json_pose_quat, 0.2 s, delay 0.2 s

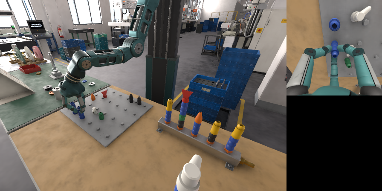R 510 -196 56, 0 0 -100, -76 65 0, 16, tips 0 -15 152, 15 9 152, -14 8 152. Base. Camera 815 308 438, -76 -38 -52, -45 89 -1
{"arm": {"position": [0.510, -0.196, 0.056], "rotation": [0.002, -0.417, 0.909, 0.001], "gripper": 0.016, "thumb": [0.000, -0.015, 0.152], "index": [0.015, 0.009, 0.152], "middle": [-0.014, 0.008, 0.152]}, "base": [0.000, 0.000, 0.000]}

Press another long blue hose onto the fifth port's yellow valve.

{"arm": {"position": [0.499, -0.160, 0.108], "rotation": [0.003, -0.437, 0.899, 0.000], "gripper": 0.001, "thumb": [0.000, 0.004, 0.141], "index": [-0.009, -0.005, 0.136], "middle": [0.008, -0.005, 0.136]}}
